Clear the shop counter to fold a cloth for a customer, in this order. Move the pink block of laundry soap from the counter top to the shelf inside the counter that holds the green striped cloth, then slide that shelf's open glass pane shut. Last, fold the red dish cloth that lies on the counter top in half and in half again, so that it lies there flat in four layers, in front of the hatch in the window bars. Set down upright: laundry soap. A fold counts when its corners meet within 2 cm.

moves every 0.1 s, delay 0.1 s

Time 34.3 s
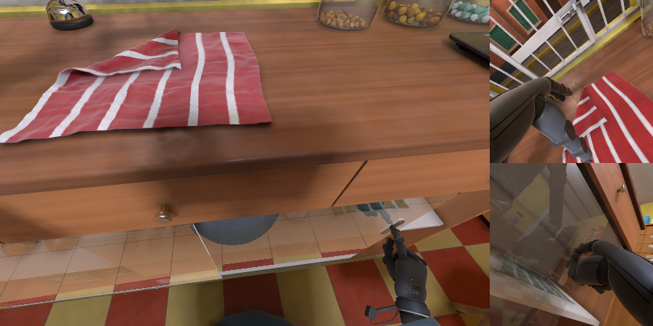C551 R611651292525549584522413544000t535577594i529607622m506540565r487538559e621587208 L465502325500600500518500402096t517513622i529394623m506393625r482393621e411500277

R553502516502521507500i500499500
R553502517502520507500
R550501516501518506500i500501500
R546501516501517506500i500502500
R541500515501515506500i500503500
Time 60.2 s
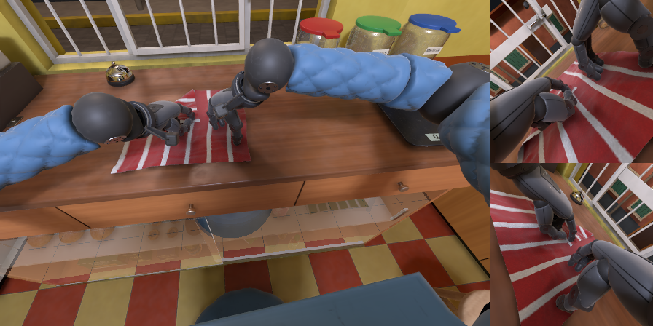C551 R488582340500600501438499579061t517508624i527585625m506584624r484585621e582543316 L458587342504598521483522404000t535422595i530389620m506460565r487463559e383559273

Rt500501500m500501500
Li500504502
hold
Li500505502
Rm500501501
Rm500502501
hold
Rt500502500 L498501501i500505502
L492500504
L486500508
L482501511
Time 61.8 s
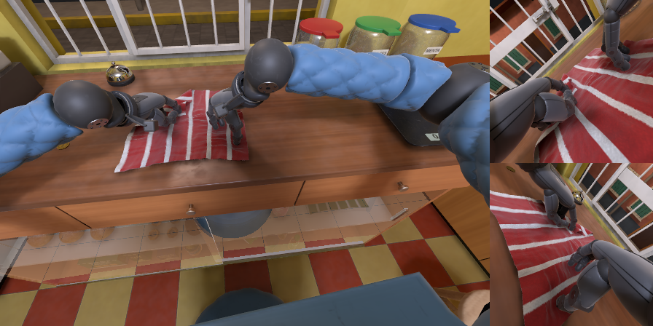C551 R488582341500600501438499579061t517508623i527585625m506585625r484585621e582543316 L446587351504598521483522404000t535422595i529391621m506460565r487463559e379558269

L479501512i500502501
L479501513
Rt500503500m500502501 L480501513
L481501512e498495499
L482501511
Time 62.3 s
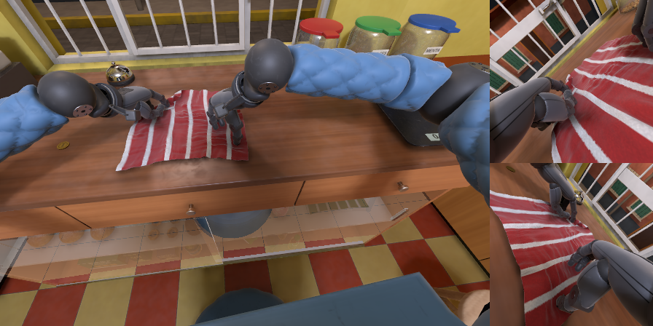C551 R488582341500600501438499579061t517508623i527585625m506585625r484585621e582543316 L436587358504598521483521404000t535422595i530390621m506460565r487463559e377556267

L485501509
L491501505
Rt500502501
hold
hold
R501505499m500502500 L493501503i500502500
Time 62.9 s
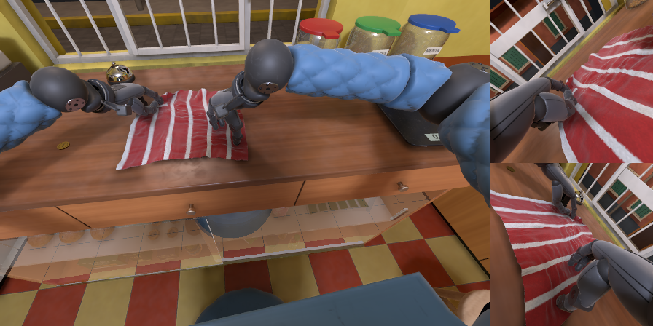C551 R488582341500600501438499579060t517509624i527585625m506585625r484585621e582543316 L432587360504598521483522404000t535422595i529390621m506460565r487463559e376555267

Rt500502500 L488501507
L485500509
Ri500498500m500499500r500496500 L486500509
Rt501505500i500496500m500497500r501494500 L486498509
Rt501508500i500495500m500496500 L486496508
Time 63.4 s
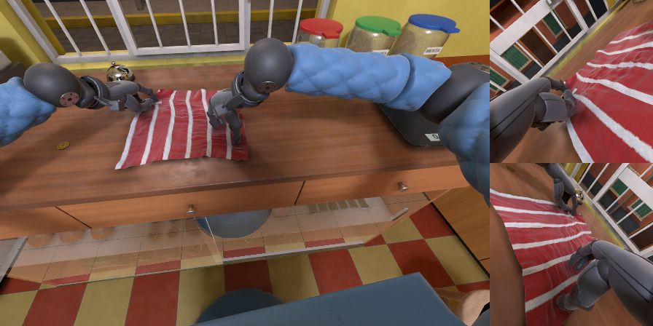C551 R488582340500600501438499579060t516509624i527584625m506586624r484583621e582543316 L426587364504598521483521404000t535422595i529391620m506460565r487463559e376555267

Rt501507500 L486493509i500501501
Rt501506500r500498500 L486491509
Rt501504500m500498500r500497500 L487488510499499500500i500499500
L487484509498497500500
Rt500502500 L491479506496494500500i500499499
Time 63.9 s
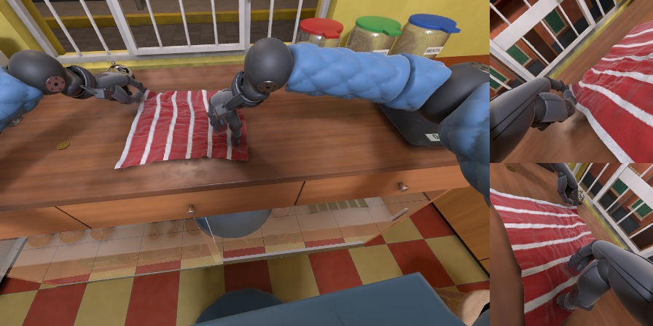C551 R488582340500600500438500579055t517510624i527581625m506582624r485578621e582543316 L419583370503598519484519403000t535422595i529391621m506460565r487463559e377551269

Rr500499500 L496475504495492501500
L499477502494492501500
Rt500502500 L499482501495494501500i500499500
L499490500
Rt500501500i500501500 L501495500500499500500e502495503
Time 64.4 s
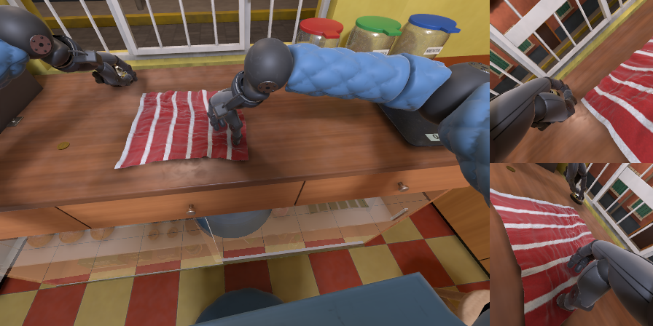C551 R488582340500600500438500579055t516510624i527581625m506582624r485576621e582543316 L416573371501599511496511401000t535422595i530390620m506460565r487463559e381545274

L501499500500499500500
L500499499
hold
Lt500507508i500501501m500501504r500500501
Lt497526522i500502502m500500522r501504512
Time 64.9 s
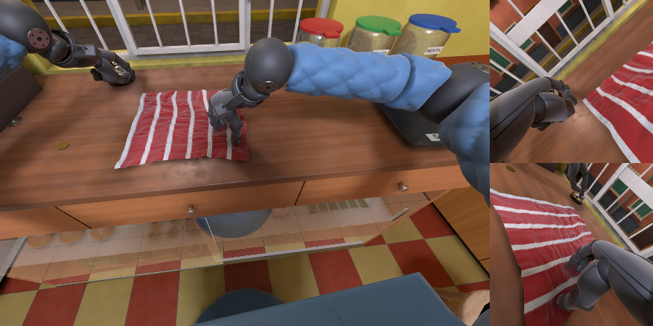C551 R488582340500600501438499579056t516510624i527581625m506582624r485576621e583543316 L416572371501599510497510401000t536424596i530390621m506460565r487463559e381544274

Lt491561531i500504503m500473552r500490545
Lt485571522m500440554r497452560
Lt486557507r495435547
Lt489538496m500463509r495441517
Lt494520495m500481499
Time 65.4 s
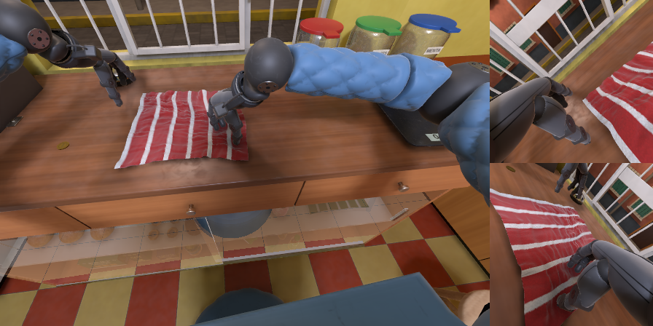C551 R488582340500600501438499579056t516510624i527581625m506582624r485576621e582543316 L416572371501599510497510401087t520502625i529395624m506404626r483406623e381544274

Lr499487498
Lt499498500i500501500m500500499r500498499
R501498499 L504499496t500490501i499507501m500510500r501506499
R501490499 L508500491499499500500t500485501i499511501m500512500r501511500
R501484502500503501500i500499500r500499500 L510500487498498500500t500486500i499510499m500512500r501511500
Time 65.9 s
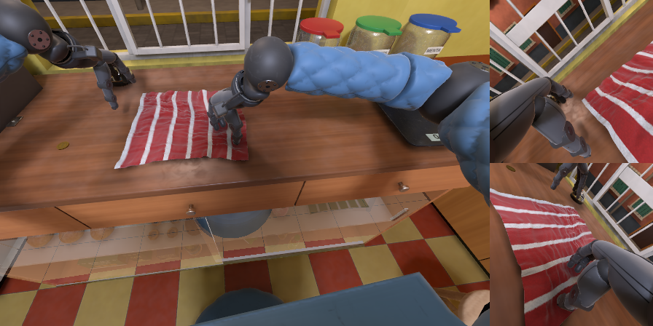C551 R489581340500600500438500579055t516511624i527581625m506582624r485576621e582542316 L418573370501600510497510401082t517502624i528403626m506404625r483402621e380544273

R502483504500506501500t500498500i500504500m500504500r499509500 L510499486498497500500t500490500m500511500r501512500
R502488508500510500500 L510499486498497500500t500494500i499506499m500505500r501510500
R502493512500513500500 L510500486497498500500i500505500m500504500r500505500
R503496514500515500500i500501500 L510501486497498500500t500496500i500502500m500501500r500502500
R503497514500515500500 L511500486498497500500t499500500i500501500
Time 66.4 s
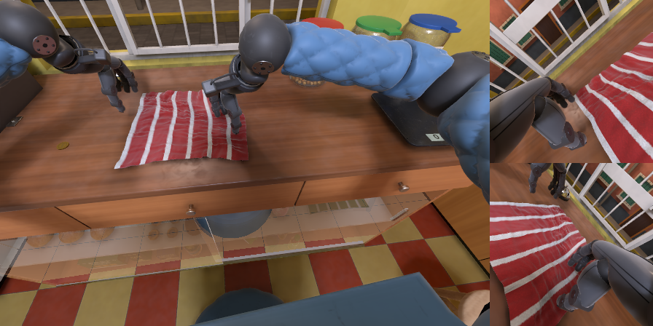C551 R489576346499600500455500589060t516509624i527585625m506585624r484585621e579539317 L423573362500600505502505400061t517491623i527414625m506414625r484414621e379545272

R503497514501515499500 L511500486498497500500t500501500i500502500m500501500r500501500
R503497513500515499500 L510500486498498500500t500501500i500502500
R502497513500514500500e489495502 L510500486498498500500
R502497513500514500500 L511500487498498500500
R502497511501512500500 L511500487498498500500
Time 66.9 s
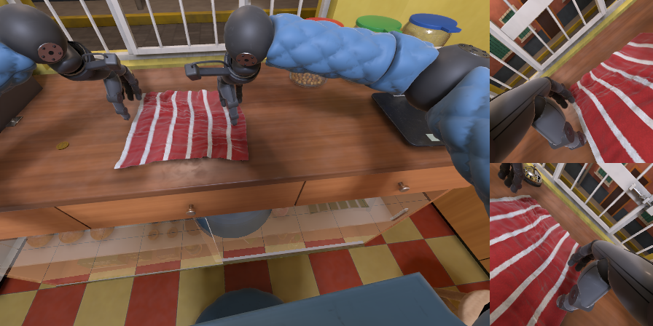C551 R491574353500600500481500598060t516509624i527585625m506585624r484585621e573537318 L428574355500600502507502400060t517491623i527415625m506415625r484415621e379545272

R502498508501510500500 L509500488498498500500
R502498505500506500500 L506499491
hold
hold
L501499499
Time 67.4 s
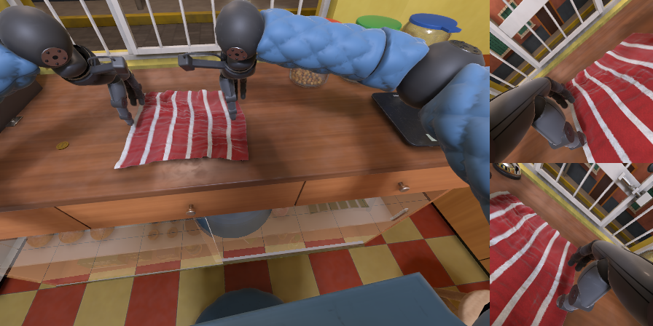C551 R491574356500600500491500600060t516509624i527585625m506585624r484585621e571536318 L431574352500600500509500400060t517491623i527415625m506415625r484415621e379545272

hold
hold
R501499498
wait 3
R501508499 L502507500
R501519498501500500500 L503519500
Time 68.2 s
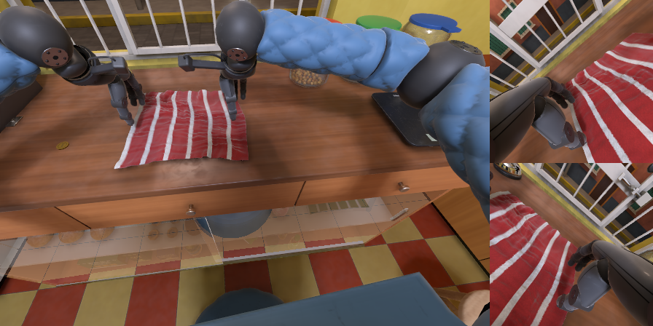C551 R491574356500600500491500600060t516509624i527585625m506585624r484585621e571537318 L431574352500600500509500400060t517491623i527415625m506415625r484415621e379545272

R501524498 L503524500
R501520499 L502521499
R500513499 L501514499
R501510498 L501511498
R501509499t501500500 L501510499
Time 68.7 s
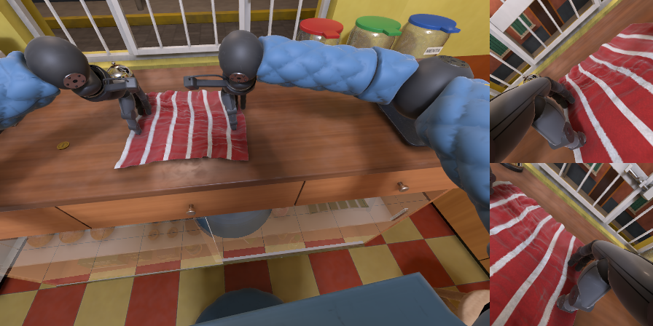C551 R491582357500600501491499600060t516509624i527585625m506585624r484585621e572542319 L431583353500600501509501400060t516491623i527415625m506415624r484415621e379550272

R501508499t502500500m500499501 L500509499
R501507499t502500500 L500508498
L500507498
Lm500499501
Lt502500501
Rt503501501
hold
Rt502502501i500499500m500499501r500499500 Lt502499500i500501500m500500501r500501500
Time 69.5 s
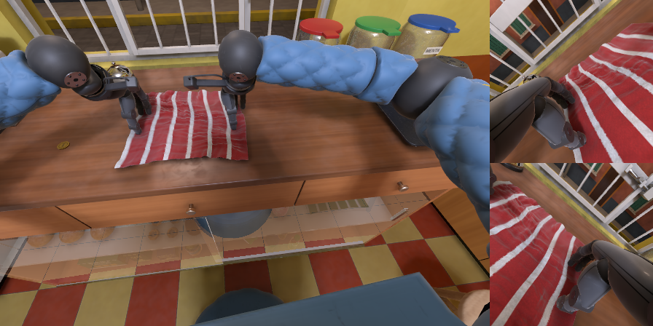C551 R491582357500600501490499600061t516508624i527585625m506584625r484585621e572542319 L431582353500600501509501400060t516491624i527415625m506416624r484415621e380549272

R501506498t501505500i500495500m500495500r500495500 L500506498t501496500i500505500m500505501r500505500
Rt501504500 Lm500505500
Ri500495500m500495500r500495500 L500505498i500505500r500505500
R501505498t501505500i500495500m500495500r500495500 Lt500495500i500505500m500505500r500505500
Ri500495500m500495500r500495500 L500505498i500505500m500505500r500505500
Rt501505500i500495500m500495500r500495500 Li500505500r500505500
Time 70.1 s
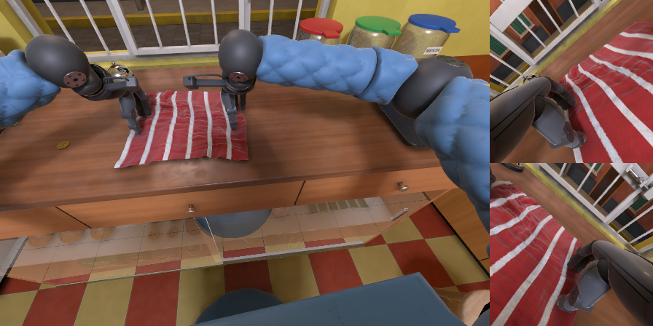C551 R491582356500600501491499600054t516509624i526579625m506579624r485578621e572542319 L431582353500600501509501400053t516490624i526422625m506421624r485422621e380549272

Rt501505500i500495500m500495500r500495500 L500506498t501495500i500505500m500504500r500505500
R501506499t501506500i500495500m500495500r500495500 Lt501494500i500505500m500504500r500505500
Ri500495500m500495500r500495500 Li500505500m500504500r500505500
Rt501506500i500495500m500495500r500495500 Lt501494500i500505500m500504500r500505500
Rt501506500i499495500m500496500r500495500 Lt501494500i500505500m500504501r500505500
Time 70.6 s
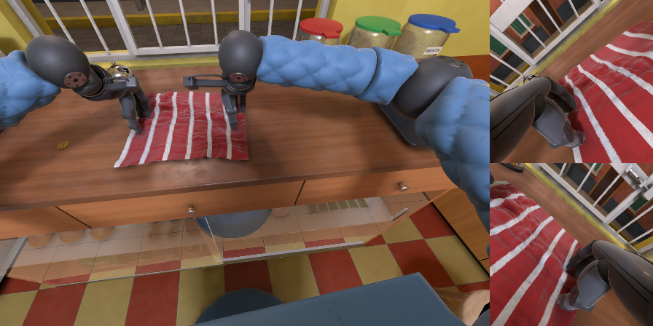C551 R491582356500600501491499600045t516511623i526573625m506571624r485570621e572542319 L432582353500600501509501400045t516488624i526427625m506427624r485430621e380549272

Rt501507500i499494500m500496500r500495500 Lt501494500i500505500m500504501r500505500
Ri499494500m500496500r500495500 L500507499t501493500i500505500m500504500r500505500
Rt500507500i499494500m500496500r500495500 Lt501493500i500505500m500505500r500505500
Rt500507500i499494500m500496500r500495500 Li499505500m500505500r500505500
Rt500507500i499494499m500496500r500495500 L499507498t501493500i499506500m500505500r500506500
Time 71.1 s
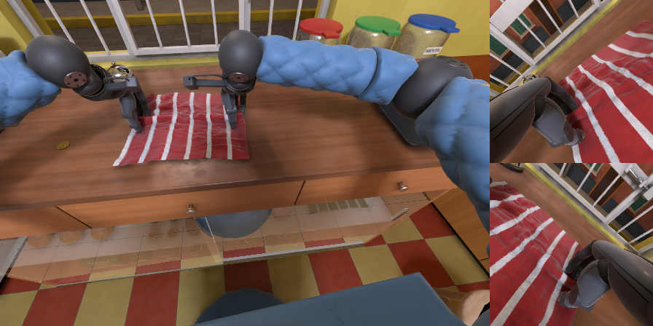C551 R491582357499600501491499600034t516515624i525567625m506565624r486563621e572542319 L432582353500600501509501400035t516485624i525433625m506434624r486437621e380549272

Rt501507500i499493499m500496500r500494500 Lt501492500i499506500m500505500r501506500
Rt501508500i499494500m500495500r500494500 Lt501492500i499506500m500505500r501506500
Rt501508500m500495500r501494500 Lt501492500i499506500m500505500r501506500
Rt501503500i500495500m500495500r501494500 Lt501491499i499506499m500505500r501506500
R501506500i499494500m500495500r501494500 Lt500491499i499507499m500505500r501506500
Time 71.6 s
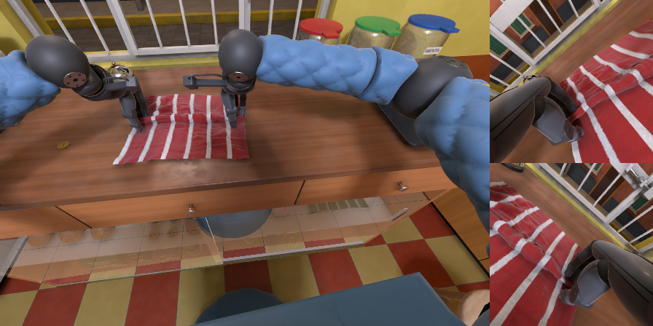C551 R491582356500600500491500600022t516520624i525559625m506558624r487554621e572542319 L432582353500600501509501400023t516480624i525442625m506442624r487446621e380549272

Ri499494500m500495500r500494500 Lt500490500i499506500m500505500r500505499
Ri499494500m500495500 L499506499m500505500
Ri499494499m500495500 Lt501491499i500505499m500505500
Ri500494499m500495500 Lt501488499i500505499m500505500
Rt501516498i499494498m500498499 Lt501488499m500504500
